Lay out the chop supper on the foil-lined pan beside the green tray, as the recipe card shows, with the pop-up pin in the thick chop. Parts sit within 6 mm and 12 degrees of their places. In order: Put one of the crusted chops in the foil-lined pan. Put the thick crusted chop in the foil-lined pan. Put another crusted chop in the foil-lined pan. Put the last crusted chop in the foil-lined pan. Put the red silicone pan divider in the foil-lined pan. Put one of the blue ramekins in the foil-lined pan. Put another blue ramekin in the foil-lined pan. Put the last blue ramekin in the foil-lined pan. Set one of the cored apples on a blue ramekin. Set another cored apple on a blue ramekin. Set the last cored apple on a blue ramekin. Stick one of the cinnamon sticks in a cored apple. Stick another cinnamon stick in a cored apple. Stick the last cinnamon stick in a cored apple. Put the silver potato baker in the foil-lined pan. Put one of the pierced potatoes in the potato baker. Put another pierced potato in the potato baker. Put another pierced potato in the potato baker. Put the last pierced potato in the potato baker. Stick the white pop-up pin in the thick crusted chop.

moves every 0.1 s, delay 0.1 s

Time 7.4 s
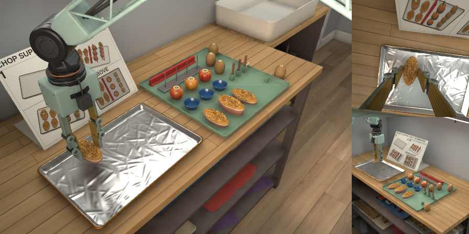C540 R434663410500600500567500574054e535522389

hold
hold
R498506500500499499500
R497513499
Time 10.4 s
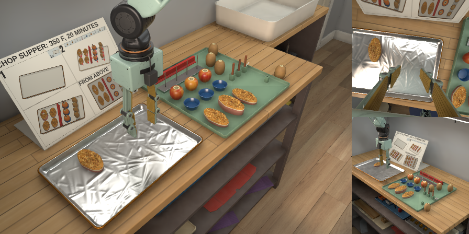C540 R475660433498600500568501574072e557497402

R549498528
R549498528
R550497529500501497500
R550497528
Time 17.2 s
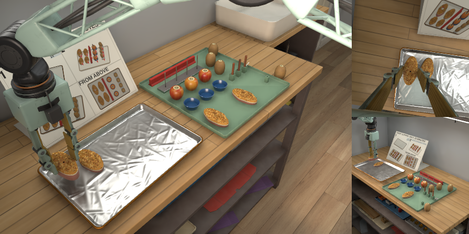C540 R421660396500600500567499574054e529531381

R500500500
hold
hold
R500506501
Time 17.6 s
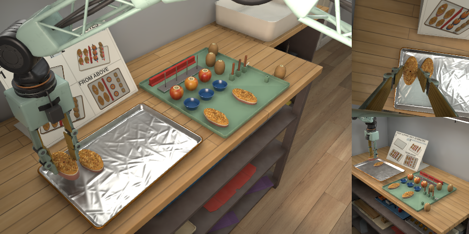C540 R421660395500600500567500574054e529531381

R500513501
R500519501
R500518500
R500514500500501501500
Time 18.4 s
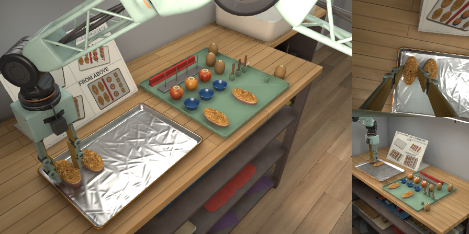C540 R421670396500600500567500574054e527535381

R500501500500500500513
hold
hold
hold
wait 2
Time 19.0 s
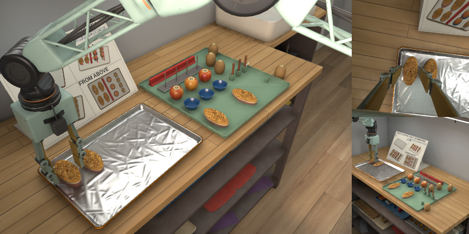C540 R421670396500600500567500574068e527536381

R500498500
R500490500
R503482501
R514477507
R527479515
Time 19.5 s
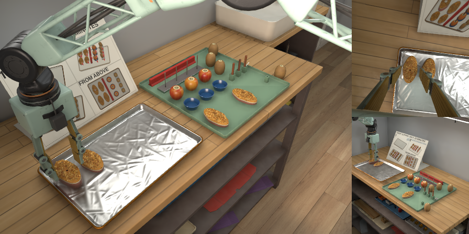C540 R422665396500600500567500574068e528533381

R539484523499501500500
R546491527499502499500
R549496529
R549497528500502498500
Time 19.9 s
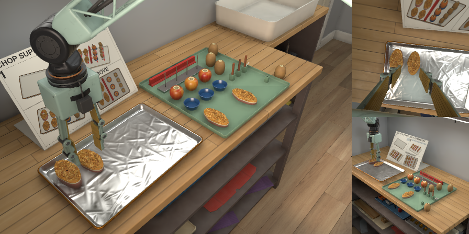C540 R438660405499600500569501573068e537517386

R549497528500502498500
R550499528500502498500
R550499528
R549500528500502498500
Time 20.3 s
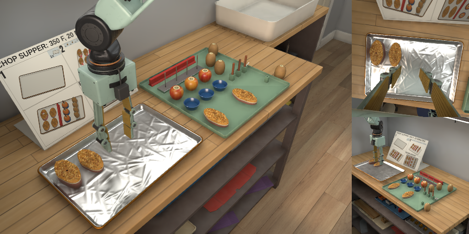C540 R458659417498600500570502571068e548503393

R548500528
R549501528500502497500
R549501528
R549501528501502498500
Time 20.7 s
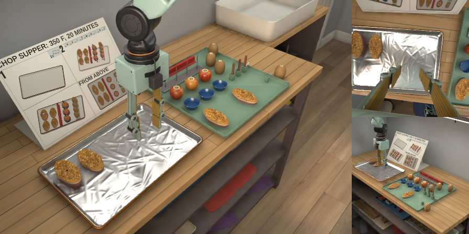C540 R479660428498600499572502569068e559493400

R549501528
R549501528501502498500
R549502528
R549502528500502498500
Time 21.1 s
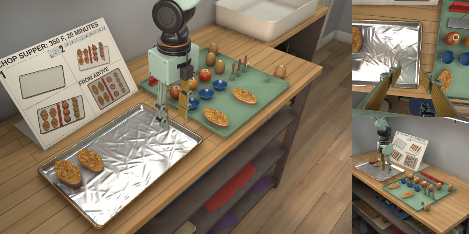C540 R499660439498600500574501568068e569486407

R549502528
R548503528500502498500
R546504527
R544505525
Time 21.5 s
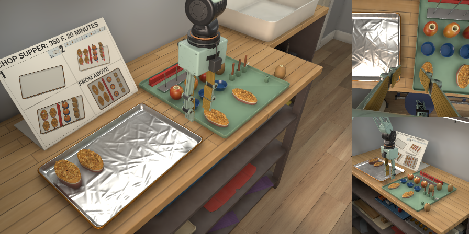C540 R519661450498600499575502566068e579481415

R537507521501501498500
R528508516
R515511509501501498500
R505511503
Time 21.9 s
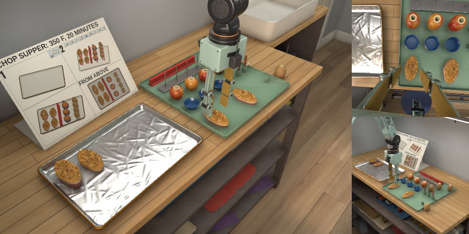C540 R533664458499600500576501565068e586479422

R499507501
R499502500
R500500500
hold
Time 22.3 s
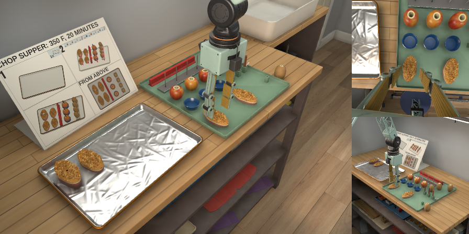C540 R534666459500600500576500565068e584481424

hold
hold
R500508500
R500515500500499500500
R500517500
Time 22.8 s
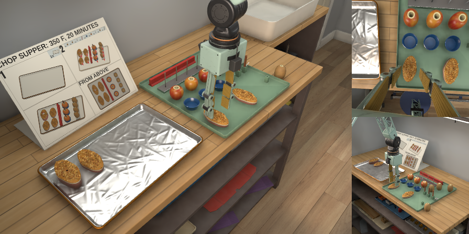C540 R534667459500600500576500565068e584482424

R500512500
hold
hold
hold
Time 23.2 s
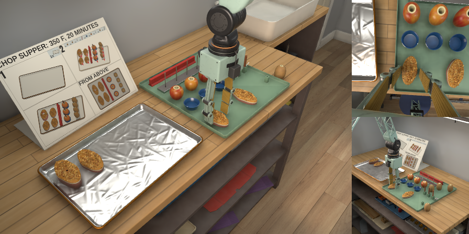C540 R534673459500600500575500566068e581485426

R500500500
hold
hold
R500501500
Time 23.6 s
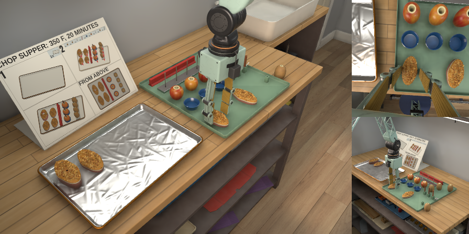C540 R534673459500600500575500566068e581485426

hold
hold
hold
R500500500500500500482
hold
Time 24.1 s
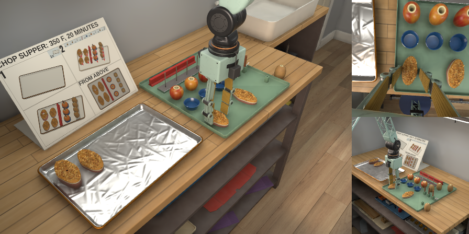C540 R534673459500600500575500566068e581485426

hold
hold
R499498500
R497491498
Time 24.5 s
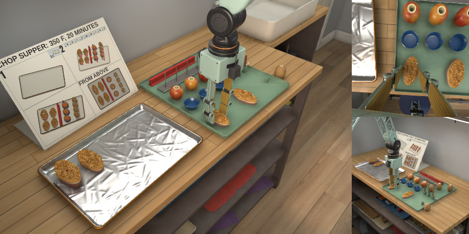C540 R534673459500600500575500566054e581485426

R493483494
R482481483500499500500
R469483472
R460487464500498499500
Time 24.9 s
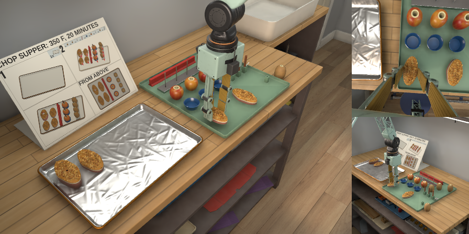C540 R530668456499600500575500566054e582482422

R457490461
R457493460499498501500
R457494460499498502500
R456495460499497502500
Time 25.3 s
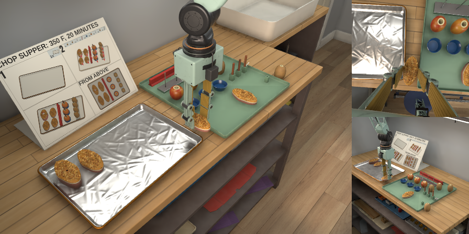C540 R513663440502600501574498568054e574483410

R456496460
R456496460498498501500
R457496460498498501500
R456497461499498502500
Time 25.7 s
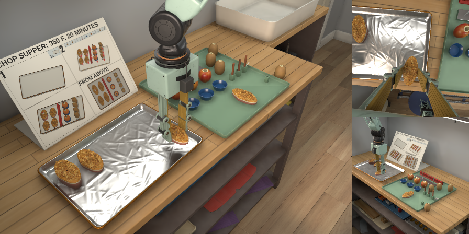C540 R495661424502600501571498570054e566486399

R456498461499498502500
R456498460499498502500
R456499460499498502500
R458500461499498502500
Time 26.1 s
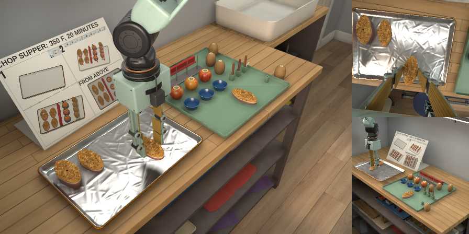C540 R477660408502600501569498572054e557492388

R460501464499498502500
R465503470499498502500
R472506476
R485510487
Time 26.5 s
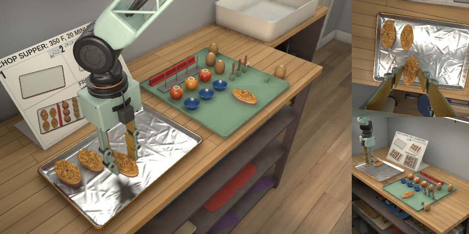C540 R460660393502600501567498574054e549500379

R494511495
R500508500
hold
hold
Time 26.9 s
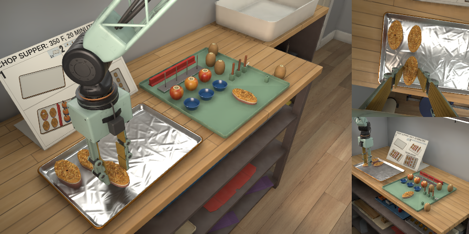C540 R456664389500600500567500574054e546503378

hold
hold
hold
R499506500500499500500
R499513501
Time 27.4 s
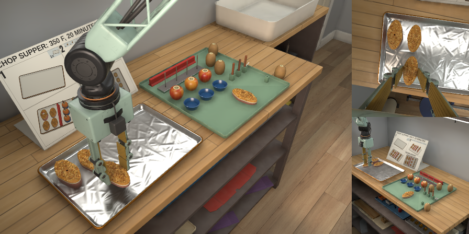C540 R457664389500600500567500574054e546503378

R500519501
R501519500
R500515500
R500510500
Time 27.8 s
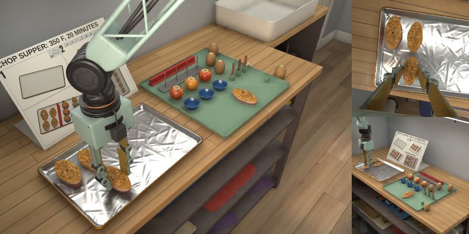C540 R456671389500600500567500575054e543507378

R500504500
hold
hold
R500501500500500499517
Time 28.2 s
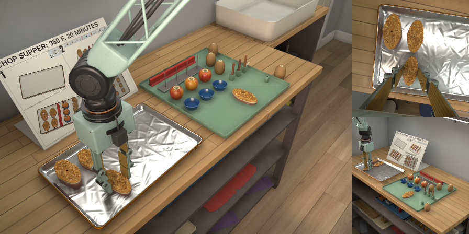C540 R456673389500600500567500575054e542508378

hold
hold
hold
hold
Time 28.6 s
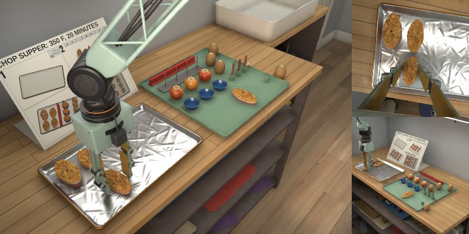C540 R456674389501600500567500575071e542509378

hold
R501495500
R502486501
R509478508
R520475519
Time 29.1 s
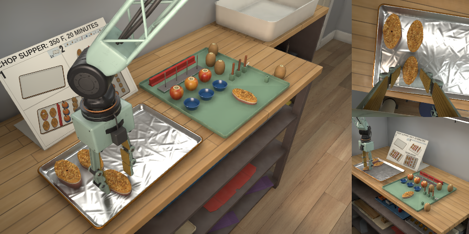C540 R457671389501600500567500575072e543507378

R531479530
R538485537500501500500
R541492539
R541495540500501499500
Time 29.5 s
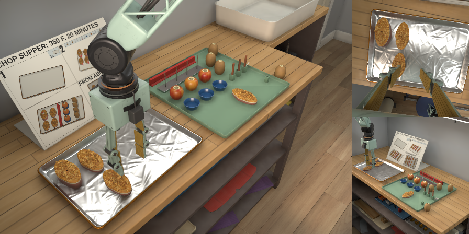C540 R468663400499600500567500574072e552496384

R541498540
R542499540500501498500
R542499539
R543499540501501498500
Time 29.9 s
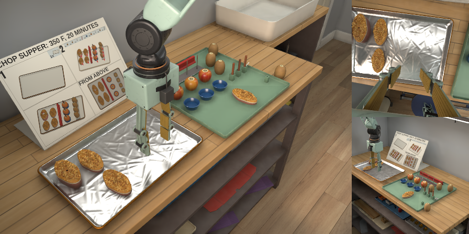C540 R485662416498600499568501574072e562489395

R542500540501501498500
R542499540
R541499540501501498500
R542499540
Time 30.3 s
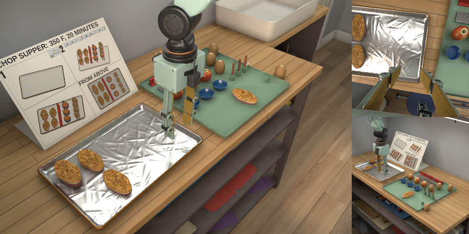C540 R503661432499600499568501573072e571484405

R542499540501501499500
R542500539
R541500539501501498500
R541499540501502498500
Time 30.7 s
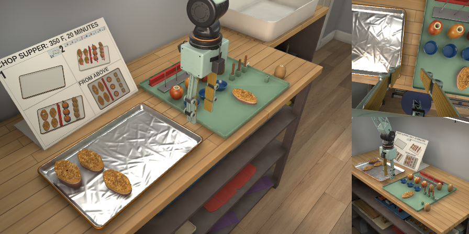C540 R520661449498600499569502572072e580480415

R541499540
R542499540
R541500539501501498500
R542500540
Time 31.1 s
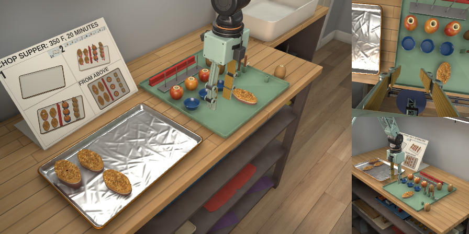C540 R538661465499600499570502571072e590478426

R541502539
R539503538501501499500
R534505533
R528508527
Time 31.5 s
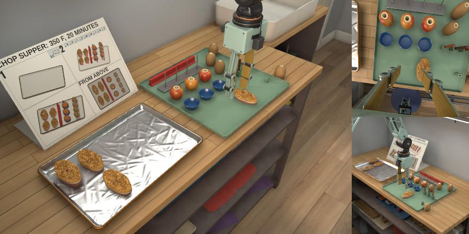C540 R555661481499600499571502570072e600477436

R519511518
R509512509
R501510502
hold
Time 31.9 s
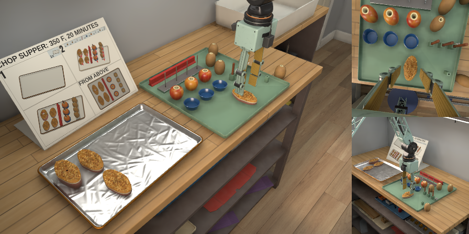C540 R563665489499600499571502570072e604479443

hold
hold
hold
hold
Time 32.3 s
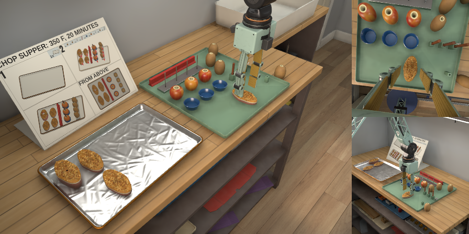C540 R563666488500600500572500570072e603480443

hold
hold
R500499500
hold
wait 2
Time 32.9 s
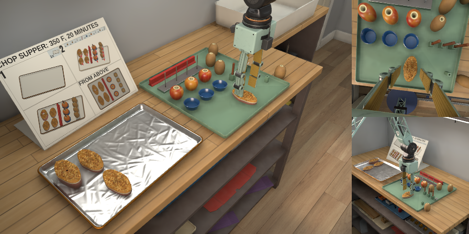C540 R563666488500600500571500570072e603480443

R500508500
R500515500
R500518500
R500513500
R500506500
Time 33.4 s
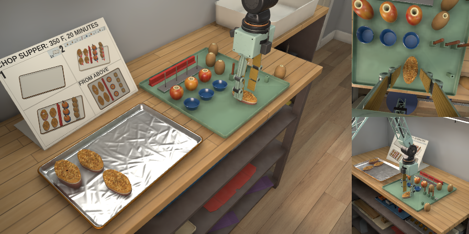C540 R563671488500600499572500570072e601483446

hold
hold
hold
R500500500500500500478
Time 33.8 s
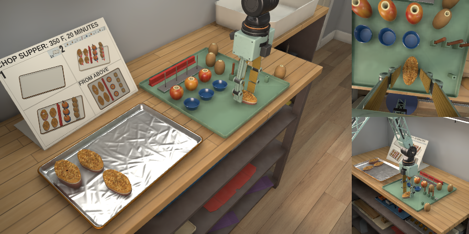C540 R563672489500600500572500570072e600484446

hold
hold
hold
hold
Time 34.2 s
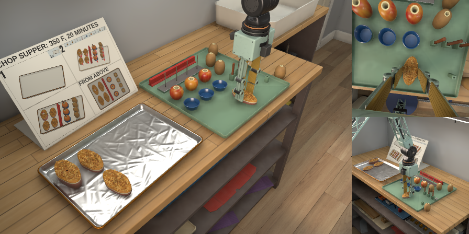C540 R563672489500600500572500570055e600484446

hold
R500499499
R497493497
R492487493
R480485481
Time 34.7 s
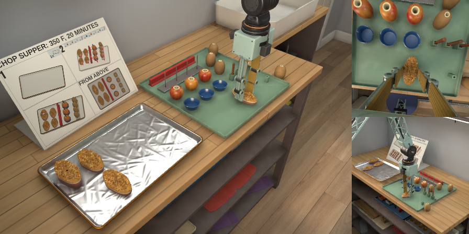C540 R562671488500600500572500570054e600483446

R469488470
R461492463
R458493460500499500500
R457494459
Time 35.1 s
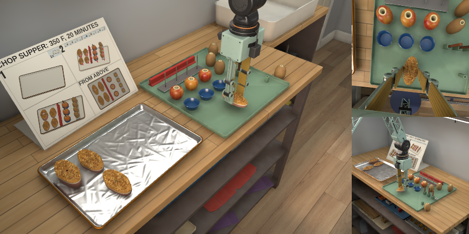C540 R549666475501600501571499570054e595480436

R458495459499499501500
R458495460
R458496460498499501500
R458496460
